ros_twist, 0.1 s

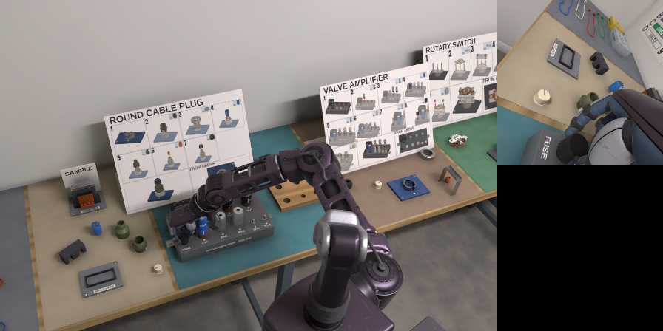R 561 -20 71, 1 -1 -100, 57 82 -1, 8, tips 4 24 105, 23 50 106, 6 38 58, -8 35 52, -18 33 47. Base. Camera -204 381 1162, 56 -45 -69, -60 -80 4

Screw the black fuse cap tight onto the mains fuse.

twist: {linear: {x: 0.000, y: 0.000, z: 0.000}, angular: {x: 0.00, y: 0.00, z: 0.00}}
gripper: {position: 0.000}
thumb: {thumb_x: 0.012, thumb_y: 0.001, thumb_z: -0.001}
index: {index_x: 0.000, index_y: 0.000, index_z: 0.000}
middle: {middle_x: 0.000, middle_y: 0.000, middle_z: 0.000}
ring: {ring_x: 0.000, ring_y: 0.000, ring_z: 0.000}
little: {little_x: 0.000, little_y: 0.000, little_z: 0.000}
cmd_vel: {linear: {x: 0.000, y: 0.000}, angular: {z: 0.00}}
